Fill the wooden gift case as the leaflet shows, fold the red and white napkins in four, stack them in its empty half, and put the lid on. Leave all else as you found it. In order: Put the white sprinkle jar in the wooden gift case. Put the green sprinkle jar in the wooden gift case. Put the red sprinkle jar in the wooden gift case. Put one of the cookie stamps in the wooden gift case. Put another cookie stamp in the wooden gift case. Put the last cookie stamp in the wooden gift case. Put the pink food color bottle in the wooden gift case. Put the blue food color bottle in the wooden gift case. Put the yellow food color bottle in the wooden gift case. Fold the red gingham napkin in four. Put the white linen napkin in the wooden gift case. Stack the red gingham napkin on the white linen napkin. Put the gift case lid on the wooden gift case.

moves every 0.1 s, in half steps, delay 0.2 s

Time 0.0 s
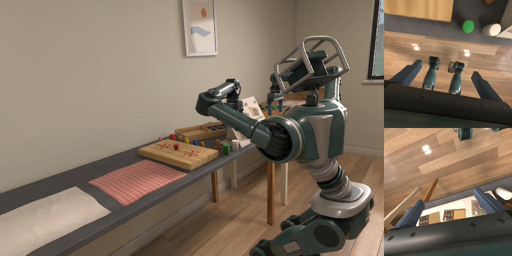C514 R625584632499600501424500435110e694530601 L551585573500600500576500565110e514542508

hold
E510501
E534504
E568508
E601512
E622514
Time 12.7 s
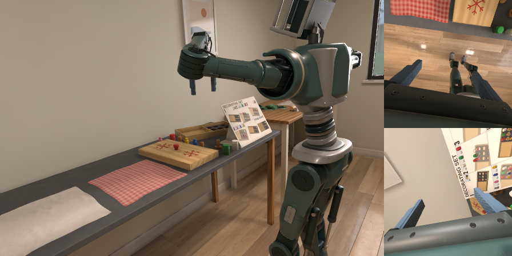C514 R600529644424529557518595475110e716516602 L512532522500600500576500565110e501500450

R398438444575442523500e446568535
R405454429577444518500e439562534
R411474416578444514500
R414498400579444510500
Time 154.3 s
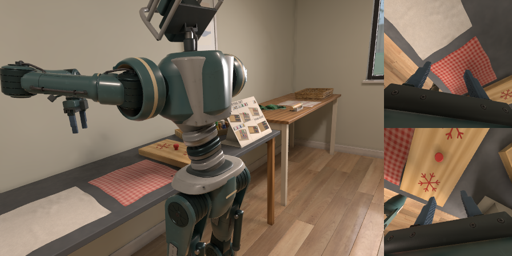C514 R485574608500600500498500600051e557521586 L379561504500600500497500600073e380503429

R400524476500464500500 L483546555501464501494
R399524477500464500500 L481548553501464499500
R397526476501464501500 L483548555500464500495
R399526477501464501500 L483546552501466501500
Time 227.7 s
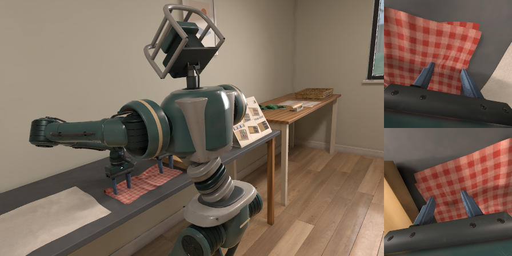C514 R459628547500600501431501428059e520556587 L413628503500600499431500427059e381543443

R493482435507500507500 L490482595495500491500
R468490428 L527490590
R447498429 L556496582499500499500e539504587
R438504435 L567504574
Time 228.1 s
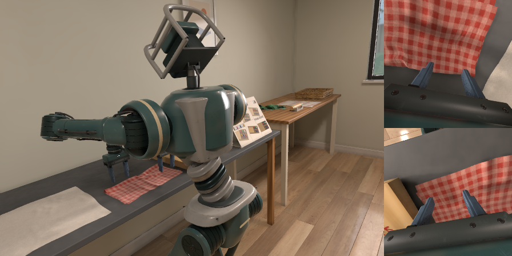C514 R459623534494600506431500428063e510556584 L409623522507600494431500427062e385544459

R444510443 L563510564501500501503
R459522462 L547522541
R471530481 L531530521
R486524494 L514524506
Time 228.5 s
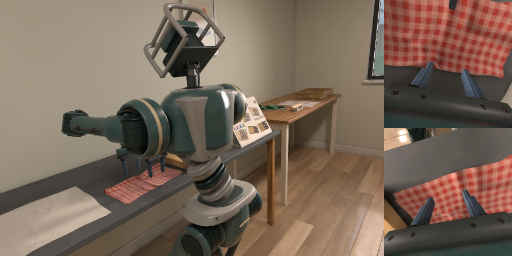C514 R447624522494600506431501428063e495559576 L422624536506600494431500427065e394546474

hold
hold
R500500500
hold
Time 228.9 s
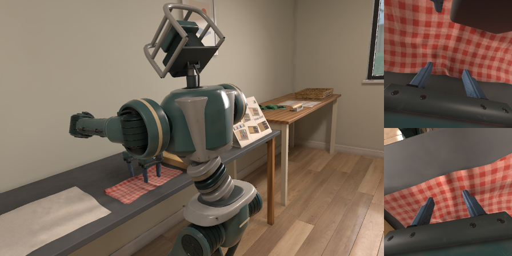C514 R445628520494600506431500428063e493561575 L425628538506600494431500427065e395548475

R500504500 L500506500
R500508500 L500510500
R500514500500498500500 L500516500
R499518499 L499518501499500499500
R499518499 L500520500
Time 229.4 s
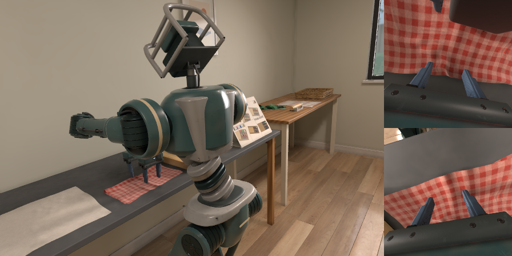C514 R444629520494600506431500428063e494562575 L425629538506600494431500427065e395549475

R500516500 L500518500
R500514500501500501500 L500514500
R500510500 L501510501500500500497
R500506500 L500506500500500500509
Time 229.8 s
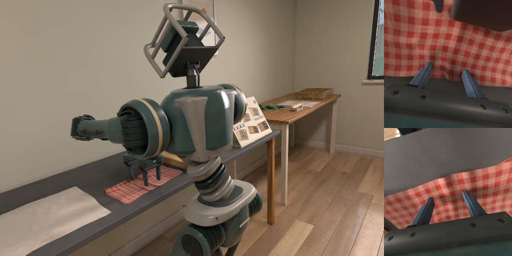C514 R444632520494600506431500427063e493563574 L425633538507600494431500427065e396551476

hold
hold
hold
hold
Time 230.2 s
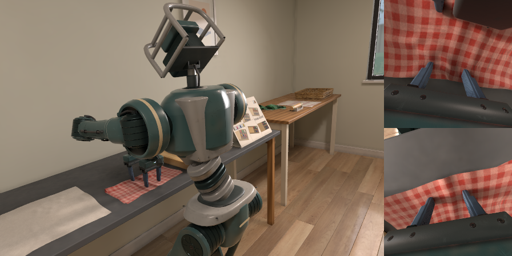C514 R444633520493600507431500427063e493563574 L425634538507600494431500427064e396551476

hold
R500502500 L501504499
R500502500500500500495 L501502499500500500494
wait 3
R501502501499500499494 L499502499500500500494
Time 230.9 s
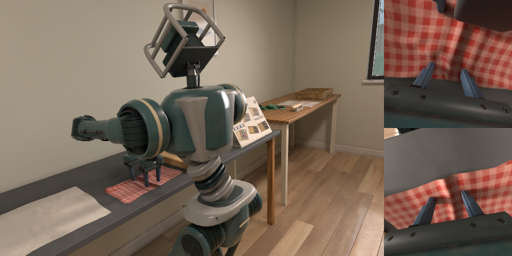C514 R444633520493600507431500427058e493563574 L425634538506600494431500427058e396551476

hold
hold
hold
R500502500500500500494 L500504500500500500494
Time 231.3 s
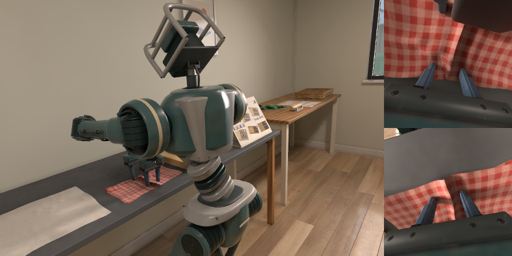C514 R444633520494600506431500427052e493563574 L425634538506600494431500427052e396551476

hold
hold
hold
R500502500500500500494 L500504500497500500494
hold
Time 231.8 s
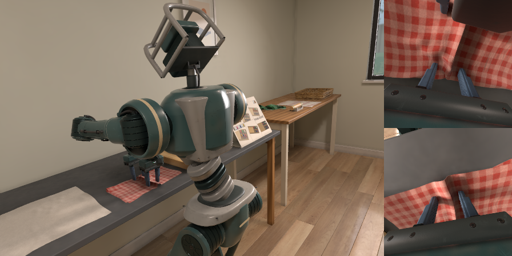C514 R444633520494600506431500427046e493563574 L425634538506600494431500427046e396551476

hold
L499504499
R499502501500500500494 L499504499500500500494
hold
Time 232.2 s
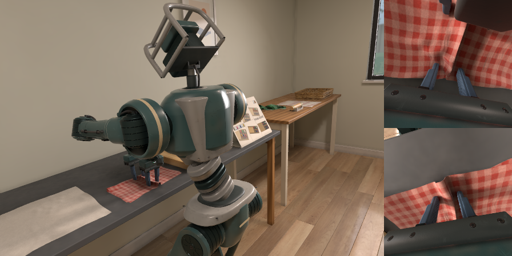C514 R444633520494600506431500427040e493564574 L425634538506600494431500427041e396551476

hold
hold
R500502500500500500495 L499504499500500500494
hold
R500504500500500500497
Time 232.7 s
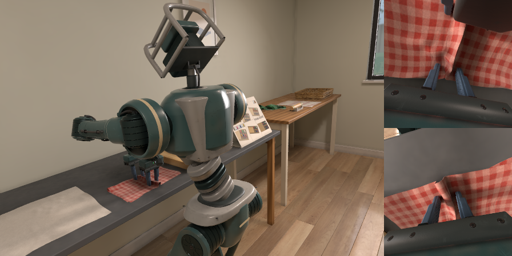C514 R444633520494600506431500427030e493563574 L425634538506600494431500427029e396551476

hold
R500504500500500500497 L500504500500500500494
hold
R500504500500500500497
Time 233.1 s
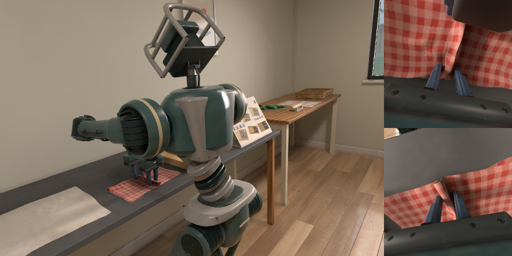C514 R444633520494600506431500427024e493564574 L425634538506600494431500427023e396551476

hold
R500504500500500500496 L501506499499502499494
hold
L500506500500500500500
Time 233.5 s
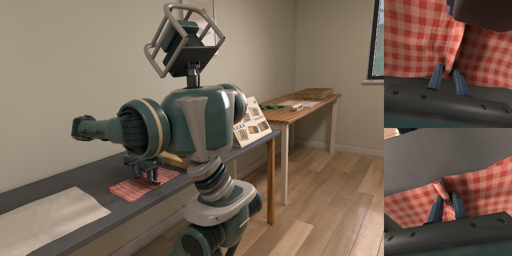C514 R444633520494600506431500427018e493564574 L425634538506600494431500428018e396551476

hold
hold
hold
R500504500500500500494 L500506500499500499493
hold
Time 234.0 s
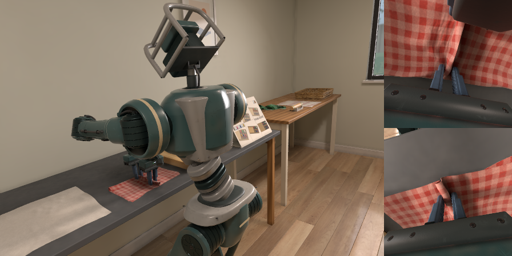C514 R444633520494600506431500427018e493564574 L425634538506600494431500427018e396551476

hold
hold
R499504501500500500495 L501506499500500500496
L501506499500500500496
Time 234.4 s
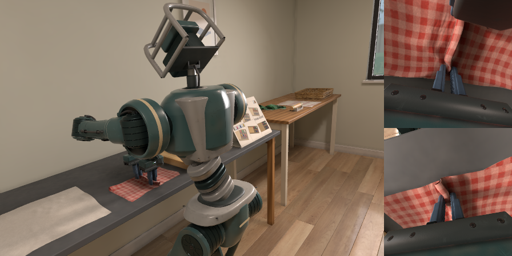C514 R444633520494600506431500427013e493564574 L425634538506600493431500427012e396551476

hold
hold
R501504501500500500494
hold
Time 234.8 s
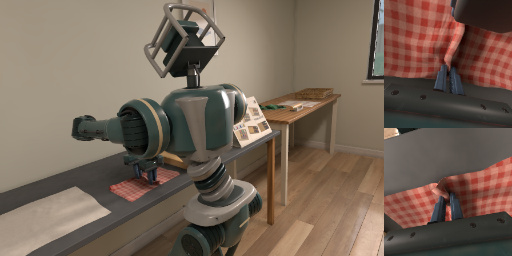C514 R444633520494600506431500427012e493564574 L425634538506600494431500427008e396551476

R500506500500500500495
R500506500500500500495
R501506501500500500495
hold
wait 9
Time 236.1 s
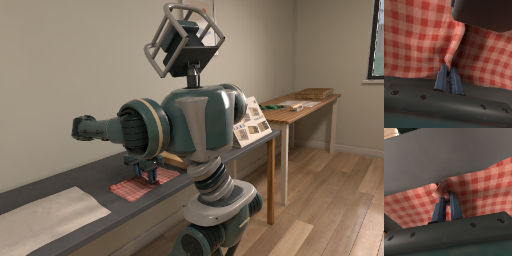C514 R444633520493600506431500427010e494564574 L425634538506600494431500427008e396551476

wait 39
R501492501 L500496500
R501480501 L501482501
R500464503 L501464501501500499495
R503452503 L503452503
R504448504499500499500 L504450504
R507452507 L507450507
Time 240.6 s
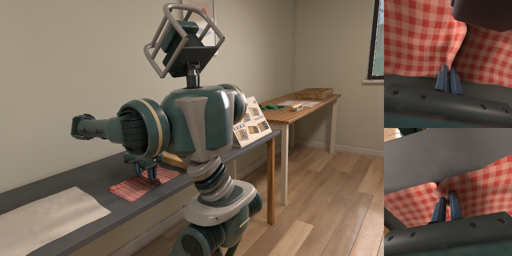C514 R445628521493600506431500427010e494560575 L425629538507600494431500427002e395548475

R507452510 L508452509
R510452510 L510452510
R512454513 L511452512
R514454515 L514454515
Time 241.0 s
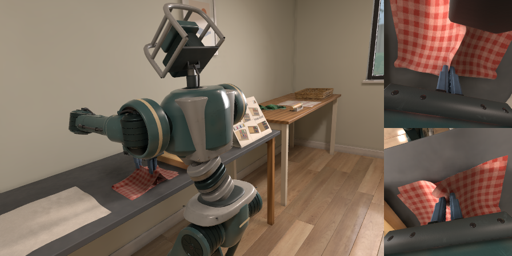C514 R446617522494600506431500427010e496554578 L427618540507600494431500427002e395543476

R514454515 L515454516
R514454515 L515456516
R512456516 L512456516
R514456515 L514456515
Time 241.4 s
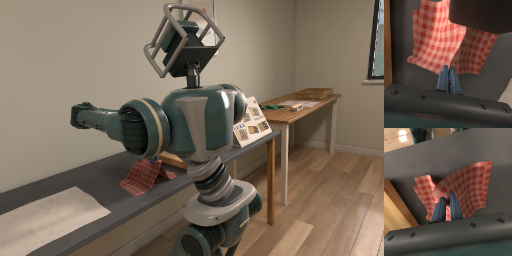C514 R449606525494600506431500427010e500549580 L430607543507600494431500427002e398538478

R514456515 L514456515
R515456516 L515454516
R514458515 L514456515
R512462513 L511460514
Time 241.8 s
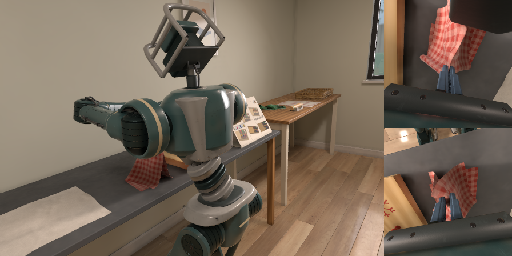C514 R452596529494600506432500427010e504544583 L433597546507600494431500427002e400534480

R508468512 L510470510
R507478507 L507480507
R504490504 L504488504
hold
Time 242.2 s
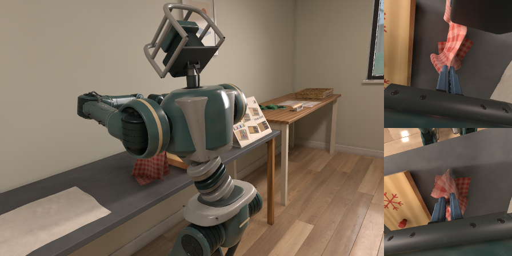C514 R454590531494600506432500427010e507540584 L435591548507600494431500427002e403530482

R500500500
hold
hold
hold
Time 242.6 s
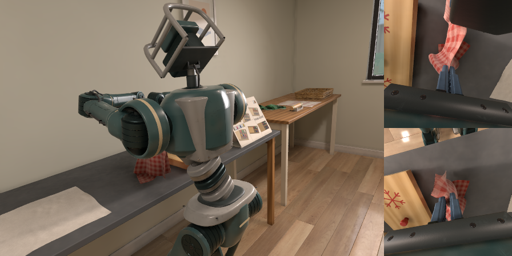C514 R455589531494600506432500427010e507540584 L435590549507600494431500427002e403530482

hold
hold
hold
hold
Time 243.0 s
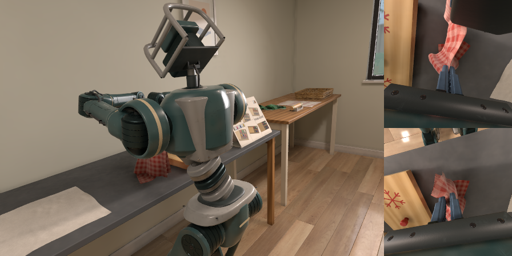C514 R455589531494600506432500427010e507540584 L435590549507600494431500427002e403530482

hold
hold
hold
hold
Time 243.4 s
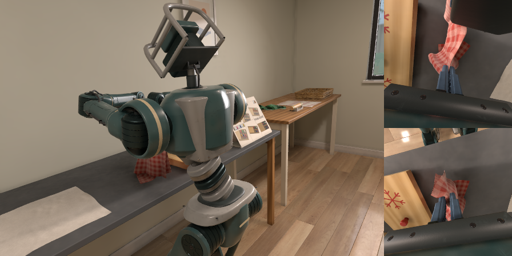C514 R455589531494600506432500427010e507540584 L435590549507600494431500427002e403530482

hold
hold
hold
hold
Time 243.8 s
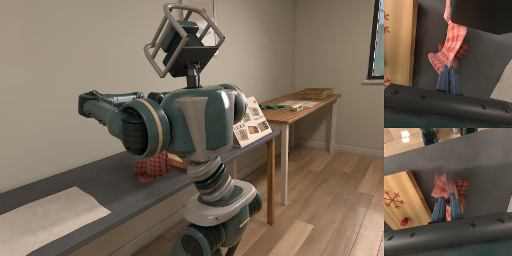C514 R455589531494600506432500427010e507540584 L435590549507600494431500427002e403530482

R501500501 L501500501
R510500510 L508500509
R518498519500502500500 L518500519
R527498529 L529498531
R533498535 L534498536
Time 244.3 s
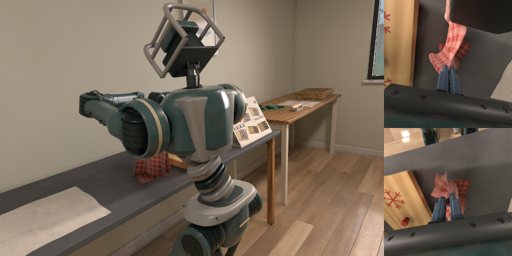C514 R457589534494600506431500428010e510540585 L438590551507600494431500427002e405530484

R537502536 L536502538
R533508532501500499500 L532508533
R514522515504500496500e510502502 L514522515503500497500
R496536496507500493500e472504494 L496534496507500493500
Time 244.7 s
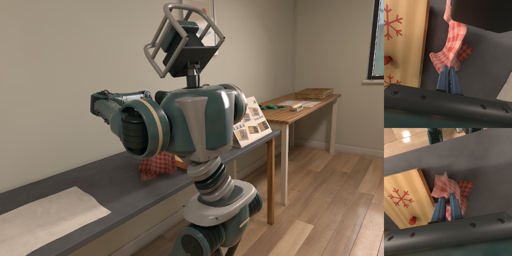C514 R464590540494600506431500428010e521541588 L444591558507600494431500427002e413532491

R481540480507500493500 L481540480509500492500
R477536475506500495500 L475536474507500493500
R475532474506500495500 L474534472504500496500
R473532471506500495500 L473532471504500496500
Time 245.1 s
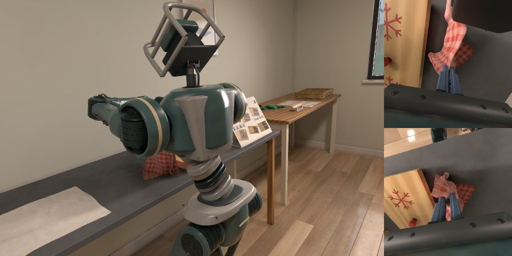C514 R461597537499599511431507428010e513543586 L442598555511599499431507428002e406535487

R471532469506500497500 L473530471504500496500
R471530469506500497500 L471530469504500496500
R473530471504500496500 L473532471504500496500
R474534472504500496500 L474534472504500496500
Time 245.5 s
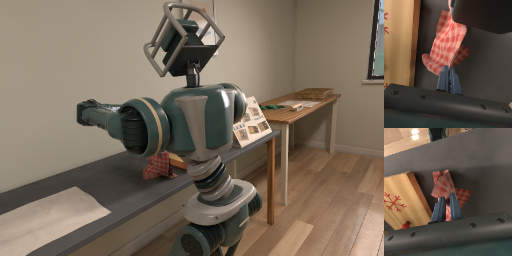C514 R454605530502599515431513428010e501546581 L435605548514599502432512428002e399539479

R475536474504500496500 L474536472504500496500
R475536474503500497500 L475536474504500496500
R475536474503500497500 L475536474504500496500
R475536474503500497500 L474536475503500497500
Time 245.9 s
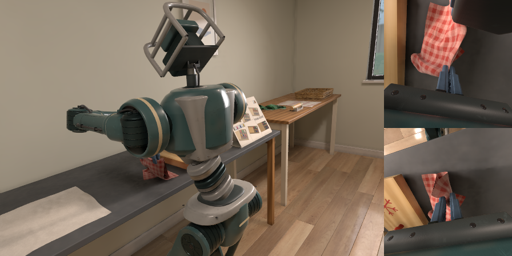C514 R449612525506598518432517429010e491550575 L430613543518598506432516429002e393543472

R477538475503500497500 L477538475503500497500
R478538477503500497500 L477540475503500497500
R478538477503500497500 L478540477504500496500e485514473
R479540478503500497500 L479540478504500496500e488518476
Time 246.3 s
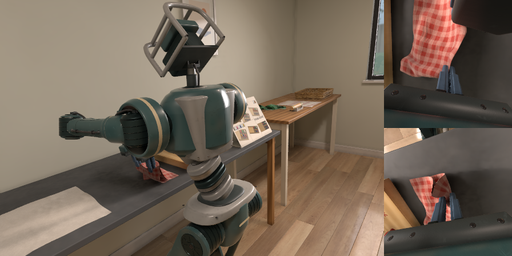C514 R444619520508598520432520429010e484554569 L425620538520598508432519429002e389548465

R482540481504500499500 L482538481503500497500e491522479
R485538484504500499500 L485538484503500497500e492520480
R490532487503500497500 L489534488503500497500
R493522493 L492522491
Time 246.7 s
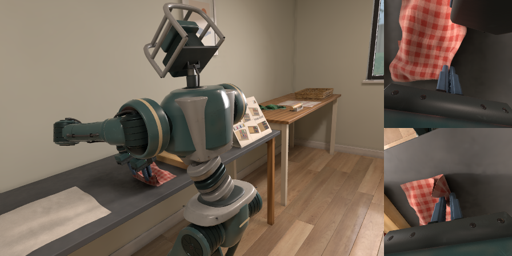C514 R441628516510597523432523430010e479560563 L421628534522597510433523430002e386551460

R496512496 L496512496
L497508497500500500500
hold
L500506497
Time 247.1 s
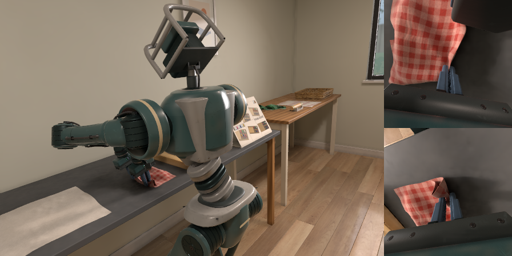C514 R440631515510597523433524430010e478561561 L420631533523597512433525430002e386553459

hold
hold
R499498501 L500504497497500500510
R499496501500500500510 L500502497497500500518
R500494500 L500498500
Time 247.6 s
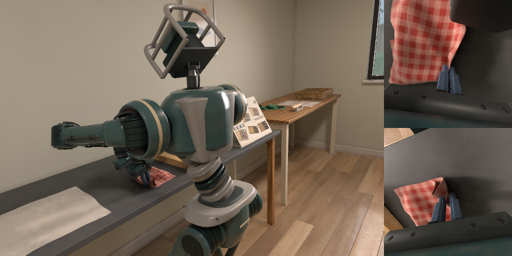C514 R440631515510597523433524430010e478561561 L420631533523597512433525430006e386553458

R500494500500500500516 L501494501500500500515
R500496500 L501494501
R500496500 L500496500
L500496500
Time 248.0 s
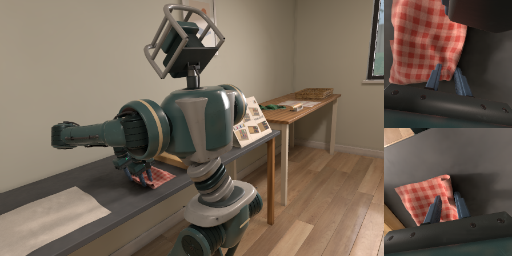C514 R439630515510597523433524430030e478561561 L420630533523597511433524430030e386553459

hold
hold
hold
R499476496497498503500 L496476498497498503503
R499450496494498505504 L492450494494500505505
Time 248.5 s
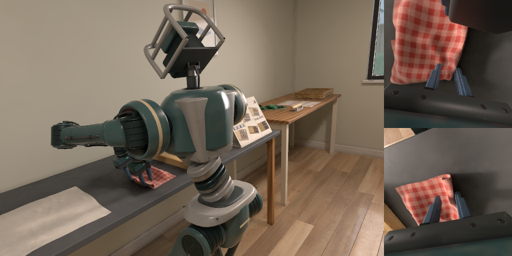C514 R439629515510597523433524430030e478561561 L420630533523597511433524430030e386552458

R514430509491502508500 L483432488493504510500
R530430526490504510500 L477436478491508511500
R548442548491506508500 L472450477493510513500
R560458561491510505503 L474466475493514510503
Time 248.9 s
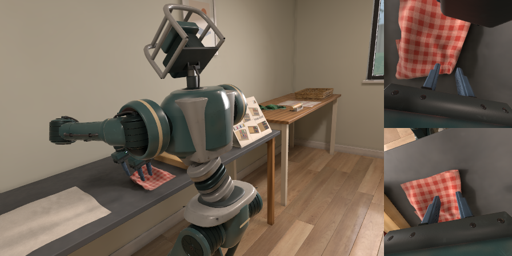C514 R442617517505598518431516429034e483554568 L417618530517598506430517430035e385544457

R566464567491512505500 L472474474493516510500
R567466568493510507500 L472476474495516510500
R566466570493510507500 L471478472495516510500
R567466568491512505500 L475478471494516508500
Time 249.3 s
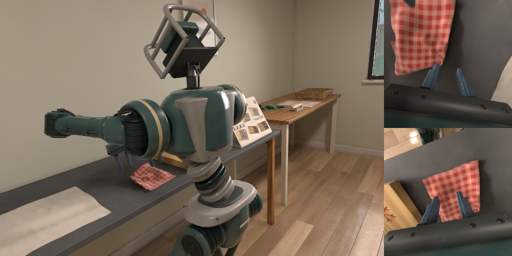C514 R454609529501599512426509433037e503550582 L412612526511599501423509437038e384539454

R565468568491512505500 L480478473494516508500
R558472564494514505503e616480517 L485480473495518510503e499490493
R540480545497524503500 L492488477497522506500e498484486
R522490526497532500500 L496492484501524501500
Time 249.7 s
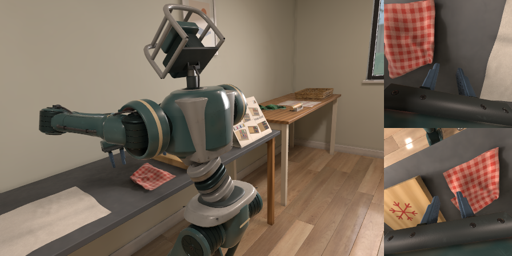C514 R468602543497600506421501439038e529546589 L407607520504600497416502446038e383536450

R512494519499534499500 L499494490503526500500
R511494517499534499500 L500494492500528500500
R512494519497536500500 L503494489500528500500
R512496519497536500500 L502494487503528500500
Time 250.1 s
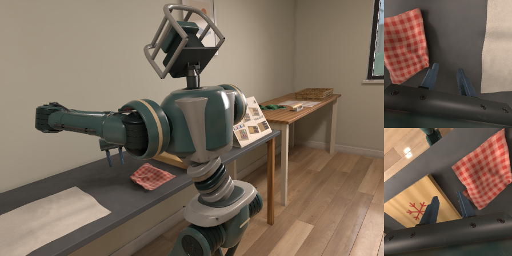C514 R473600549497600505409500458040e536546589 L406606516502600497407500462041e383534448

R512496519499536499500 L502494487503528500500
R512496516499536499500 L503494489500528500500
R514496517497536500500 L506496489500528500500
R514496517499534501503 L506496489501526501503
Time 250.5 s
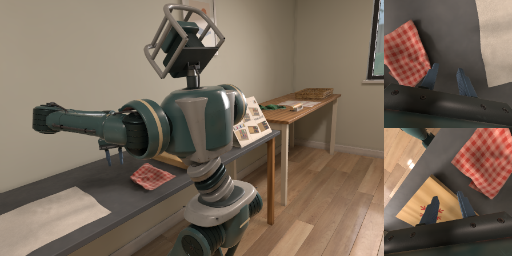C514 R475599553499600504401499483040e541545589 L407604514501600497402501482041e382534445

R512494519500534500500 L506494489503526500500
R511494517499534499500 L506494489501528499500
R511494517497536500500 L505496487501528499500
R512496519497536500500 L506496486500528500500
